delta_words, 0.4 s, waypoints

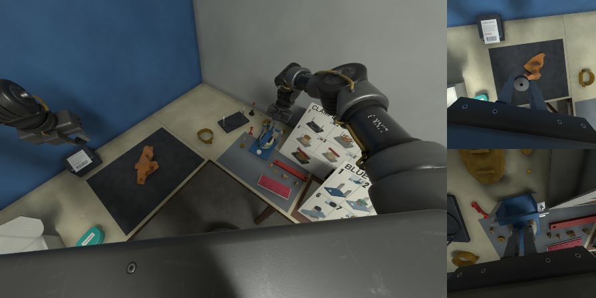R 263 597 543, -11 98 -14, 81 0 -59, 9. L -471 384 300, -17 94 30, 87 0 49, 29. Base. Camera 725, 0 83 56, 100 0 0

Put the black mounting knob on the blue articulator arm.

R down 11 tipaway 0 close 9 L right 0 close 6 B500500500
